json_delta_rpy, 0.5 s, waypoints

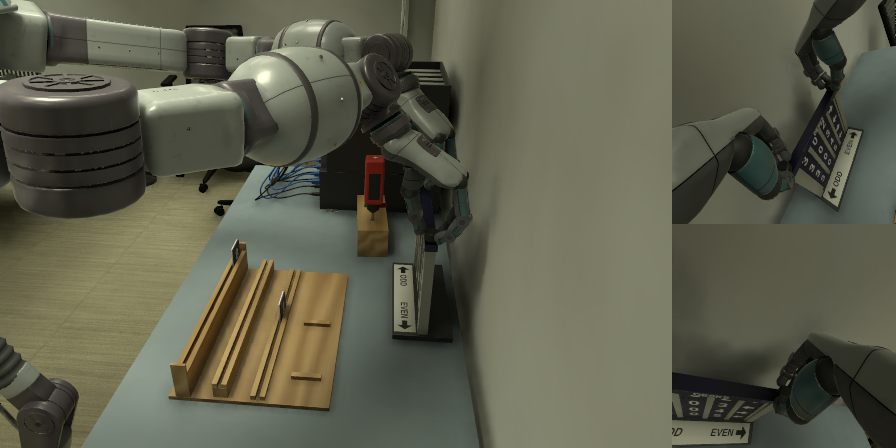R 902 68 1011, 1 1 -100, 93 -36 0, 17, tips 21 39 153, 30 75 154, 5 77 154. L 901 284 1010, 0 1 -100, -81 58 0, 17, tips 22 -40 153, 30 -77 154, 5 -77 154. Base. Camera 808 -720 1433, -7 88 -47, 100 8 0

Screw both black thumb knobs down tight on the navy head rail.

{"right": {"position": {"x": 2.7, "y": -0.3, "z": 0.2}, "rotation": {"roll": -0.7, "pitch": 0.1, "yaw": -41.2}, "grip": 0.02, "thumb": {"thumb_x": 1.0, "thumb_y": 4.8, "thumb_z": -1.0}, "index": {"index_x": 0.0, "index_y": -3.2, "index_z": -1.0}, "middle": {"middle_x": 0.2, "middle_y": -1.3, "middle_z": -0.2}}, "left": {"position": {"x": 0.0, "y": 2.4, "z": -1.2}, "rotation": {"roll": -0.2, "pitch": 0.5, "yaw": -41.7}, "grip": 0.01, "thumb": {"thumb_x": -1.0, "thumb_y": -4.3, "thumb_z": -1.0}, "index": {"index_x": -0.3, "index_y": 3.6, "index_z": -1.0}, "middle": {"middle_x": 0.0, "middle_y": 1.8, "middle_z": -0.9}}, "base": {"forward": 0.2, "left": 0.0, "turn_left": 0.0}}
